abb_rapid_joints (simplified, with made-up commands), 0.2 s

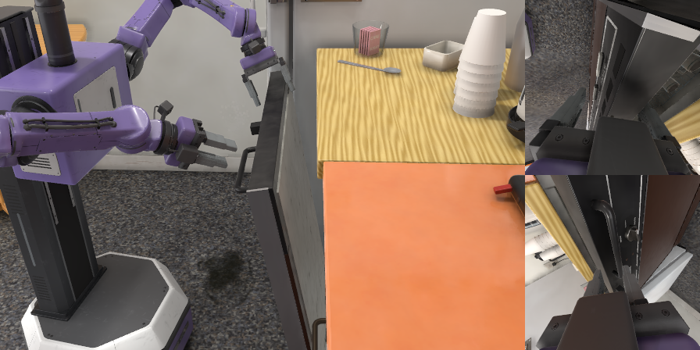R joints 165 62 22 137 54 23 -24, 504 -149 908, 73 52 -45, -49 -8 -87, 36. L joints 162 58 26 119 -52 -59 158, 515 248 880, 45 -23 -86, 89 22 41, 93. Torso joints 536. Camera 842 -1090 1459, -23 82 -52, 97 25 -3
T_ROB_R: MoveAbsJ [164.5,62.3,22.4,136.8,53.8,22.9,-24.0], v10, fine, tool0;
T_ROB_R: g_MoveTo 36.4;
T_ROB_L: MoveAbsJ [162.4,57.9,26.3,118.9,-52.3,-58.9,157.5], v10, fine, tool0;
T_ROB_L: g_MoveTo 92.7;
Set_torso [535.8];

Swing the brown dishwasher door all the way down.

T_ROB_R: MoveAbsJ [161.5,59.8,34.8,137.3,60.0,30.2,-25.9], v300, fine, tool0;
T_ROB_L: MoveAbsJ [171.3,74.6,21.1,126.8,-55.1,-65.3,157.9], v400, fine, tool0;
T_ROB_L: g_MoveTo 88.3;
